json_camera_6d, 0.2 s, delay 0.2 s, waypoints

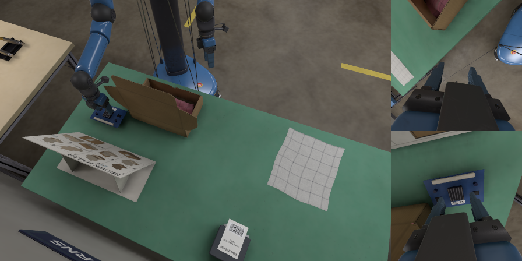R -435 -101 1152, 6 42 91, -93 -31 20, 60. L 64 -324 1133, 12 70 71, -20 -68 71, 60. Base. Camera 1850, -5 -43 -90
{"right": {"position": [-0.435, -0.101, 1.152], "rotation": [-0.361, 0.854, -0.375, -0.931, -0.306, 0.200], "gripper": 0.060}, "left": {"position": [0.064, -0.324, 1.133], "rotation": [-0.973, 0.226, -0.052, -0.196, -0.681, 0.706], "gripper": 0.060}, "base": [0.000, 0.000, 0.000]}

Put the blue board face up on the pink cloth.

{"right": {"position": [-0.433, -0.086, 1.180], "rotation": [-0.361, 0.853, -0.377, -0.931, -0.308, 0.196], "gripper": 0.060}, "left": {"position": [0.064, -0.324, 1.132], "rotation": [-0.973, 0.224, -0.050, -0.193, -0.681, 0.707], "gripper": 0.060}, "base": [0.000, 0.000, 0.000]}
